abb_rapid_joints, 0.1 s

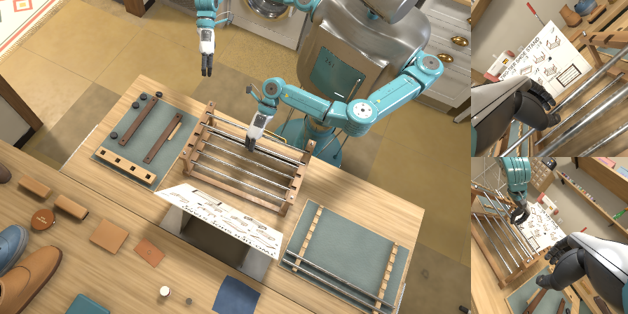R joints 45 77 -22 108 101 -57 -18, 488 -338 282, 23 19 -96, 73 61 29, 37, tips 15 21 125, 21 73 126, 4 73 126. L joints 94 -5 -93 73 48 -94 98, 557 -51 180, 8 5 -100, -93 -34 -9, 19, tips 15 -30 124, 21 -64 126, 5 -64 125. Torso joints 343. Base. Camera 1057 255 1271, -35 -26 -90, -68 73 5
T_ROB_R: MoveAbsJ [44.6,77.0,-22.4,108.3,100.5,-57.3,-17.8], vmax, fine, tool0;
T_ROB_R: g_MoveTo 36.7;
T_ROB_R: Set_thumb [14.8,21.1,124.7];
T_ROB_R: Set_index [21.2,72.9,126.0];
T_ROB_R: Set_middle [4.3,72.8,125.7];
T_ROB_L: MoveAbsJ [94.1,-5.3,-93.3,72.8,47.7,-93.7,97.9], vmax, fine, tool0;
T_ROB_L: g_MoveTo 18.9;
T_ROB_L: Set_thumb [15.0,-30.2,124.1];
T_ROB_L: Set_index [21.3,-64.2,125.6];
T_ROB_L: Set_middle [4.5,-64.1,125.2];
Set_torso [343.0];
Set_base [0.0,0.0,0.0];

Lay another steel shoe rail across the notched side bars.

T_ROB_R: g_MoveTo 37.1;
T_ROB_R: Set_thumb [14.9,21.0,124.7];
T_ROB_R: Set_index [21.2,73.6,126.0];
T_ROB_L: MoveAbsJ [96.0,-5.2,-91.4,73.0,48.9,-95.3,96.5], vmax, fine, tool0;
T_ROB_L: g_MoveTo 19.9;
T_ROB_L: Set_thumb [15.1,-29.9,124.1];
T_ROB_L: Set_index [21.2,-63.8,125.6];
T_ROB_L: Set_middle [4.5,-64.2,125.2];
Set_base [0.0,-0.1,0.0];
